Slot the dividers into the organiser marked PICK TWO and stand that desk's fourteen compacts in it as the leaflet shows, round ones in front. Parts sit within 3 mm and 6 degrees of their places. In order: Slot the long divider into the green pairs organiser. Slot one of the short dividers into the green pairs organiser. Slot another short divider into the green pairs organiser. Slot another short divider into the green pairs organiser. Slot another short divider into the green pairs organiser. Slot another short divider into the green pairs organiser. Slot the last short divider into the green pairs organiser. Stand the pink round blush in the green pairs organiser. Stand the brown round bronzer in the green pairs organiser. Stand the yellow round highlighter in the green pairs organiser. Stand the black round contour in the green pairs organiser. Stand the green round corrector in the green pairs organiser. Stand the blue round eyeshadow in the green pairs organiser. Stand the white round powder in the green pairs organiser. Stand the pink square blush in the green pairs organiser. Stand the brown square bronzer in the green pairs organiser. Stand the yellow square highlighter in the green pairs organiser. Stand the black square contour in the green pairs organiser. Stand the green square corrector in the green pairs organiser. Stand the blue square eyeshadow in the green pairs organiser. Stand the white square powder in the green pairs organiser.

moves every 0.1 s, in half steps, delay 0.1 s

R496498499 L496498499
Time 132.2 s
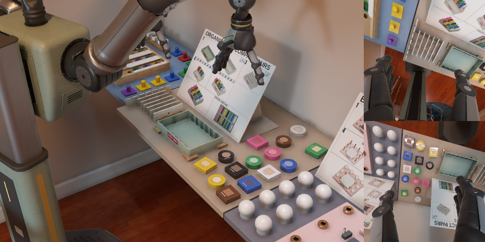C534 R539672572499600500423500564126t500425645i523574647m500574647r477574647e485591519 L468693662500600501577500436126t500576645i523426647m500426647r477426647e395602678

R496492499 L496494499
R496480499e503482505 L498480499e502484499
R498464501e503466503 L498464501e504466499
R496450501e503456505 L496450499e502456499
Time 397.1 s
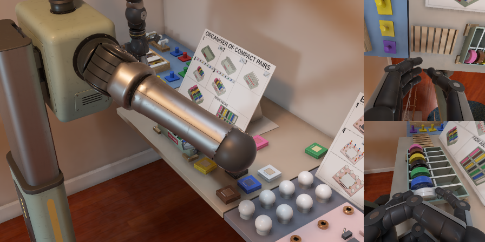C534 R506744586466554577590495543047t500467639i523456548m500532648r477455545e525664465 L455716664500600500554500416010t500515645i523487647m500487647r477487646e393616692

Rt500500499m500502499
Rm500502499
Rt500502499m500503500
Rm500503500
Rm500503500
Rm500503500
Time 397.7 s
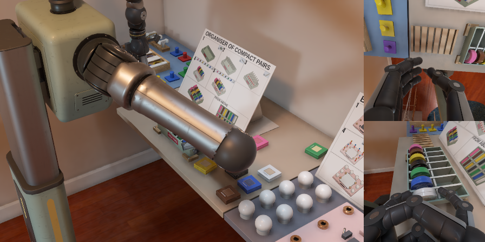C534 R506744586466554577590494543054t500466638i523456548m500537647r477455545e525664465 L455716664500600500554500416010t500515645i523487647m500487647r477487646e393616692

Rm500503500
hold
Rt500498502
R498488499
R499476497
R500472496t500499501
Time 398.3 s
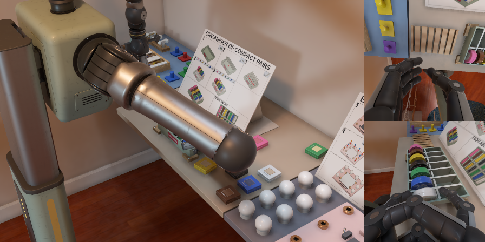C534 R506743586466554577590494543058t500465639i523456548m500540647r477455545e525664465 L455716664500600500554500416010t500515645i523487647m500487647r477487646e393616692

R503476492t500500501
R505480489
R510484485
R513486480
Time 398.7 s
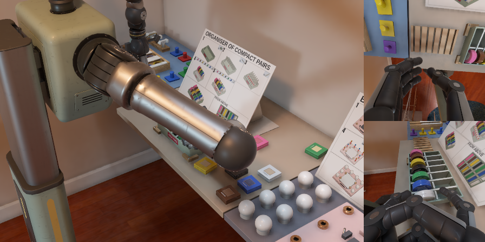C534 R507738585467554577590494543059t500464640i523456548m500540647r477455545e525661463 L455716664500600500554500416010t500515645i523487647m500487647r477487646e393616692

R513488475
R510492480
R506494487
R503496492
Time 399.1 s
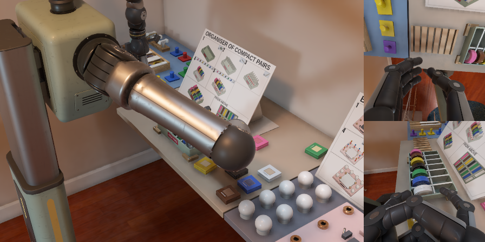C534 R510736581467554577590494543058t500464640i523456548m500540647r477455545e523658459 L455716663500600500554500416010t500515645i523487647m500487647r477487646e393616692

hold
hold
hold
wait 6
R499482497
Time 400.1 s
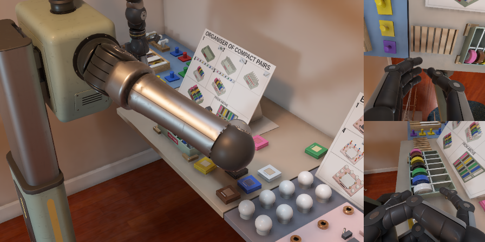C534 R510735580466554577590494543058t500464640i523456548m500540647r477455545e523657458 L455716663500600500554500416010t500515645i523487647m500487647r477487646e393616692

R498466499
R498462499e503478495
R497466501
R498478503
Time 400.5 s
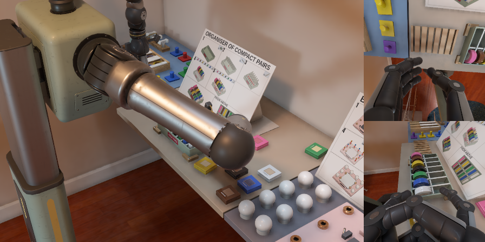C534 R510730580467554577590494543058t500464640i523456548m500540647r477455545e523654457 L455716663500600500554500416010t500515645i523487647m500487647r477487646e393616692

R496492502
R495496504
R494502506500498500500
R488518516500496500500
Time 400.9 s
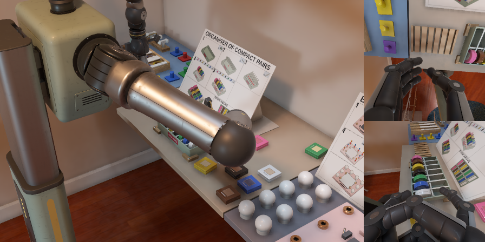C534 R510727580466554577590494543058t500464640i523456548m500540647r477455545e523653457 L455716664500600500554500416010t500515645i523487647m500487647r477487646e393616692

R481536526500496500500
R483546527501496498500
R488548519501496498500
R491532506
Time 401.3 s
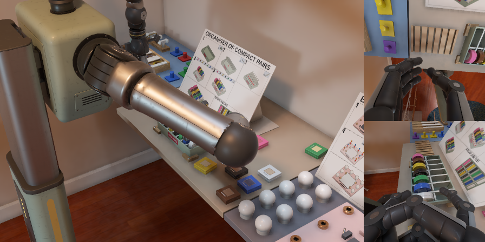C534 R507734585464554576589494546058t500464640i523456548m500540647r477455545e526659463 L455716664500600500554500416010t500515645i523487647m500487647r477487646e393616692

hold
R498498499
hold
hold
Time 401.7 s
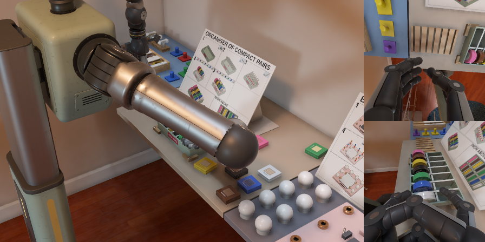C534 R506738586464554576588494547058t500464640i523456548m500540647r477455545e526661465 L455716663500600500554500416010t500515645i523487647m500487647r477487646e393616692

hold
hold
R500498500
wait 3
R498504499
R498508499
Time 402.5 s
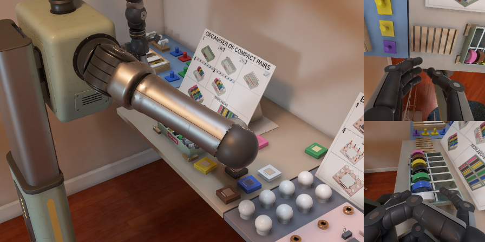C534 R506738586464554576588494547058t500464640i523456548m500540647r477455545e526661465 L455716664500600500554500416010t500515645i523487647m500487647r477487646e393616692

R498514499
R498518499
R498516499
R499512497
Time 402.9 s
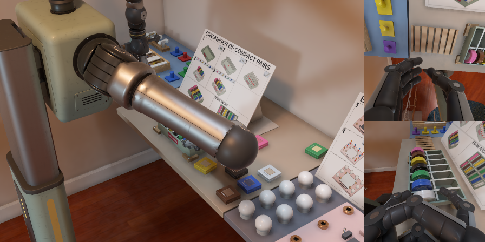C534 R506741586464554576588494547058t500464640i523456548m500540647r477455545e526663466 L455716664500600500554500416010t500515645i523487647m500487647r477487646e393616692

R499508497
R498506499
hold
R498500499
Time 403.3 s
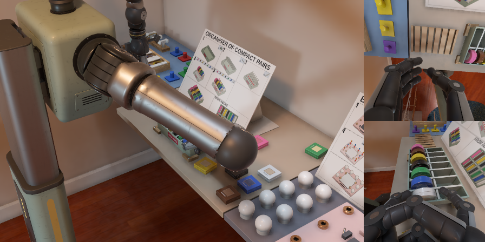C534 R506744586464554576588494547058t500464640i523456548m500540647r477455545e526664466 L455716664500600500554500416010t500515645i523487647m500487647r477487646e393616692

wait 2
Rt500508499m500487500
hold
Rm500488499
Rt500504499
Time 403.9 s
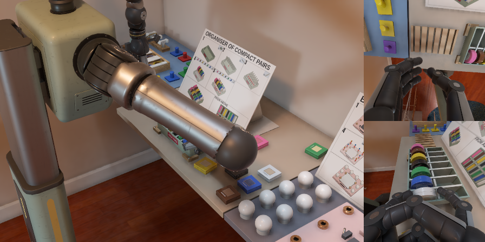C534 R506744586464554576588494547046t500468640i523456548m500532647r477455545e526664466 L455716664500600500554500416010t500515645i523487647m500487647r477487646e393616692

Rt500504497m500492499
Rm500489498
Rm500487497
Rm500485496
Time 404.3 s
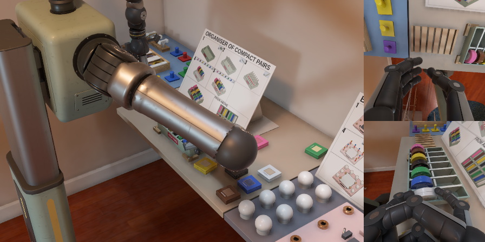C534 R506744586464554576588494547041t500470638i523456548m500529647r477455545e526664466 L455716664500600500554500416010t500515645i523487647m500487647r477487646e393616692

Rm500485496
hold
hold
R498498499m500501500
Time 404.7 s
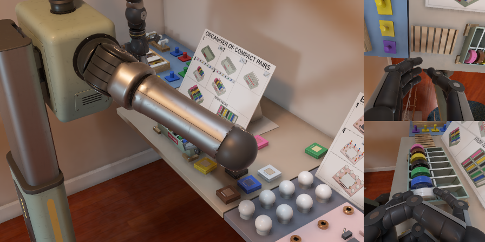C534 R506744586464554576588494547040t500468638i523456548m500526647r477455545e526664466 L455716664500600500554500416010t500515645i523487647m500487647r477487646e393616692

hold
R498496499500504500500
R497496501500508500500t500503499m500497500
R497500501
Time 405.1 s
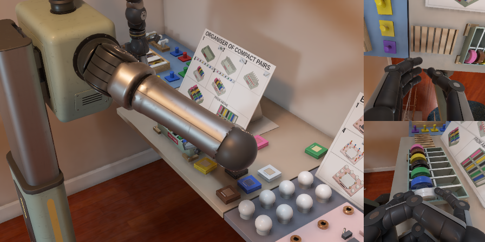C534 R506743586465554576589494545040t500471637i523456548m500529647r477455545e526664466 L455716664500600500554500416010t500515645i523487647m500487647r477487646e393616692

R497502498
hold
Rm500497500
R498502499m500498500
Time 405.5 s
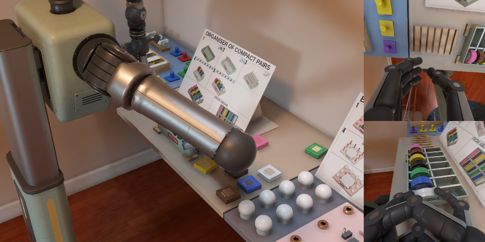C534 R506743586466554577590494544040t500471637i523456548m500529647r477455545e525664465 L455716664500600500554500416010t500515645i523487647m500487647r477487646e393616692

hold
Rt500493501m500504501
Rt500492502
Rm500503500
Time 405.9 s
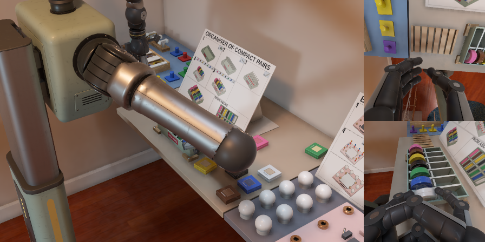C534 R506744586466554577590494544044t500469638i523456548m500531648r477455545e525664466 L455716664500600500554500416010t500515645i523487647m500487647r477487646e393616692

Rt500496501m500502499
Rt500499500m500502499
Rt500501499
Rm500503500
Rm500503500
Rt500501500
Rt500501500m500503500
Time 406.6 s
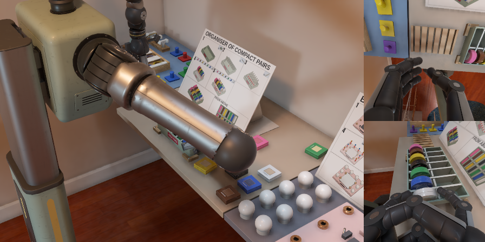C534 R506744586466554577590494544053t500465638i523456548m500536647r477455545e525664466 L455716664500600500554500416010t500515645i523487647m500487647r477487646e393616692

hold
Rm500503499
hold
R498496499t500498502m500503499
R498486499m500502500
R499476497
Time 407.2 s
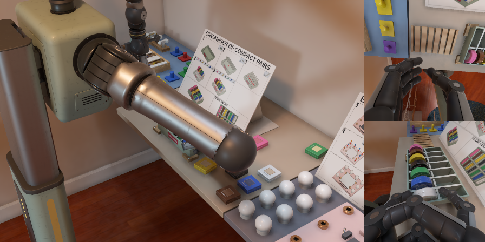C534 R506743586466554577590494544057t500465639i523456548m500540646r477455545e525664466 L455716664500600500554500416010t500515645i523487647m500487647r477487646e393616692

R500474496
R501476494
R505480489
R508484484
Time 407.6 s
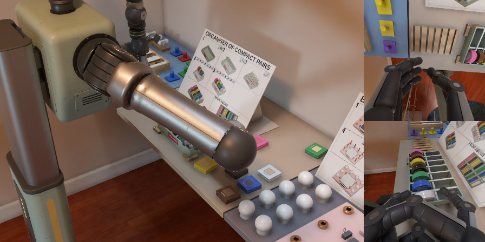C534 R506738586466554577590494544059t500464640i523456548m500541647r477455545e525662464 L455716664500600500554500416010t500515645i523487647m500487647r477487646e393616692

R513486480
R515488476t500501500
R510492480
R504494486
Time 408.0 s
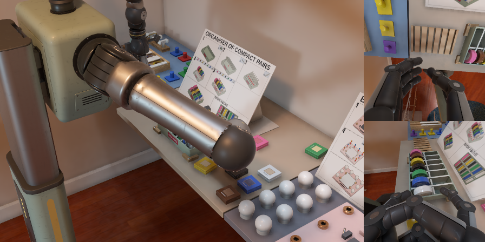C534 R510736581466554577590494544059t500464640i523456548m500541647r477455545e524658460 L455716663500600500554500416010t500515645i523487647m500487647r477487646e393616692

R503496492
R500498496
hold
hold
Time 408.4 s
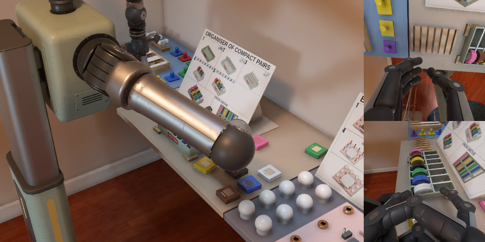C534 R510735580466554577590494544059t500464640i523456548m500541647r477455545e523657458 L455716663500600500554500416010t500515645i523487647m500487647r477487646e393616692

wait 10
R497482498
R497466498
R498462499e503478495
R499466502
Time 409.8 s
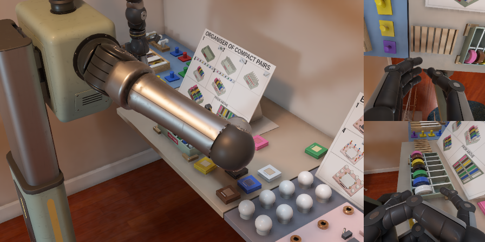C534 R510732580466554577590494544059t500464640i523456548m500541647r477455545e523656457 L455716664500600500554500416010t500515645i523487647m500487647r477487646e393616692

R498480503
R495492504
hold
R494502506500498500500
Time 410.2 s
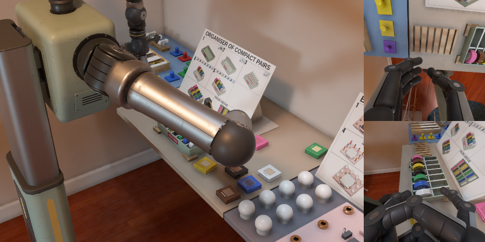C534 R510728580466554577590494544059t500464640i523456548m500541647r477455545e523653457 L455716664500600500554500416010t500515645i523487647m500487647r477487646e393616692

R489516517500496500500
R483534527500494500500
R484546525500494500500
R488548519500496500500
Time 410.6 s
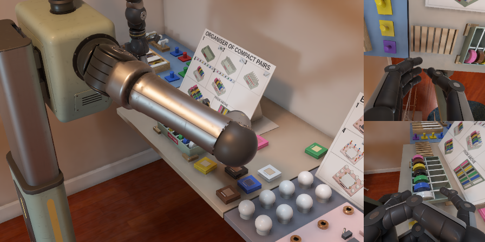C534 R508731584464554576588494546059t500464640i523456548m500541647r477455545e525657461 L455716663500600500554500416010t500515645i523487647m500487647r477487646e393616692

R493532507
R496510500
hold
R498498499
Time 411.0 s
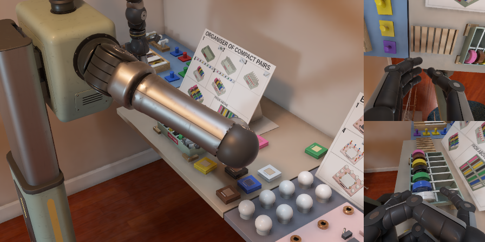C534 R506738586462554575588494548059t500464640i523456548m500541647r477455545e526661465 L455716664500600500554500416010t500515645i523487647m500487647r477487646e393616692

hold
R500502500
R498508499
R498514499
